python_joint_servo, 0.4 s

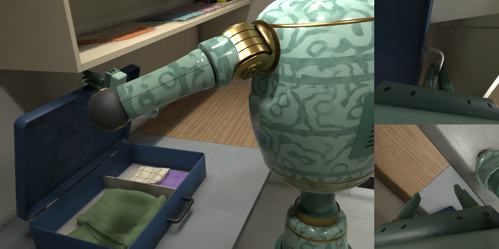R joints 82 70 -91 136 87 -88 5, 383 -264 322, 37 5 -93, -93 0 -37, 80. L joints 46 72 -71 115 -16 -104 53, 501 463 473, 76 52 38, -32 -20 92, 10. Torso joints 468. Base. Camera -588 751 748, 80 -46 -39, -53 -85 -9
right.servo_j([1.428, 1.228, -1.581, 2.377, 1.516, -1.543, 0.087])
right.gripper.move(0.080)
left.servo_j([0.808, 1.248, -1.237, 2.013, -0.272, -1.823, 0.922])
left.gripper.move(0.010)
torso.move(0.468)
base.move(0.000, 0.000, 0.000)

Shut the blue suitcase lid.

right.servo_j([1.427, 1.231, -1.581, 2.379, 1.515, -1.542, 0.085])
left.servo_j([0.698, 1.265, -1.216, 2.184, -0.197, -1.990, 0.945])
left.gripper.move(0.007)
base.move(0.000, 0.000, -0.001)
